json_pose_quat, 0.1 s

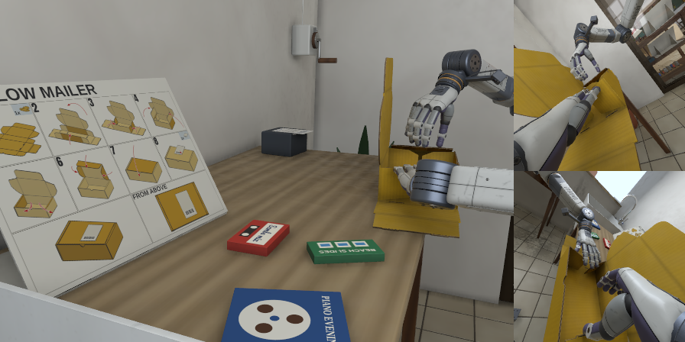R 539 -54 892, 10 11 -99, 39 91 14, 70, tips 15 4 125, 21 89 126, 4 89 125, -12 90 121, -27 90 109. L 534 148 779, 12 -52 -84, -17 83 -54, 29, tips 56 -104 74, 27 -142 98, 4 -153 102, -18 -147 95, -40 -124 81. Base. Camera 484 1091 1079, 40 -89 -24, -91 -41 0
{"right": {"position": [0.539, -0.054, 0.892], "rotation": [0.037, 0.202, 0.977, 0.062], "gripper": 0.070, "thumb": [0.015, 0.004, 0.125], "index": [0.021, 0.089, 0.126], "middle": [0.004, 0.089, 0.125], "ring": [-0.012, 0.090, 0.121], "little": [-0.027, 0.090, 0.109]}, "left": {"position": [0.534, 0.148, 0.779], "rotation": [0.035, -0.098, 0.955, -0.278], "gripper": 0.029, "thumb": [0.056, -0.104, 0.074], "index": [0.027, -0.142, 0.098], "middle": [0.004, -0.153, 0.102], "ring": [-0.018, -0.147, 0.095], "little": [-0.040, -0.124, 0.081]}, "base": [0.000, 0.000, 0.000]}

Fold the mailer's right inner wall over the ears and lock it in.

{"right": {"position": [0.548, -0.040, 0.880], "rotation": [0.013, 0.060, 0.997, 0.043], "thumb": [0.015, 0.005, 0.125], "ring": [-0.012, 0.089, 0.121], "little": [-0.027, 0.091, 0.109]}, "left": {"position": [0.534, 0.148, 0.772], "rotation": [0.029, -0.098, 0.958, -0.267], "gripper": 0.027, "thumb": [0.054, -0.104, 0.074], "index": [0.028, -0.139, 0.100], "ring": [-0.019, -0.136, 0.106], "little": [-0.041, -0.125, 0.081]}}
